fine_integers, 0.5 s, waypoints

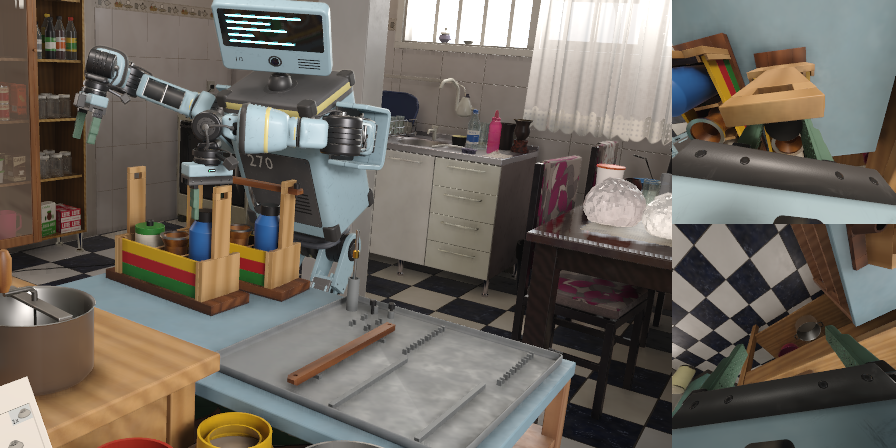R 493 -375 1110, 23 -8 -97, 34 94 1, 110. L 557 152 997, 1 1 -100, 93 -37 0, 46. Base. Camera 1800 1313 1397, -82 -52 -23, -55 83 7
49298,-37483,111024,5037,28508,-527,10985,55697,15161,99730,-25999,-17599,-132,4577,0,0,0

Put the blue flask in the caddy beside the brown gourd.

49307,-37502,111013,5036,28506,-528,10985,55675,15116,99264,-26045,-17588,-169,3662,-2,54,5
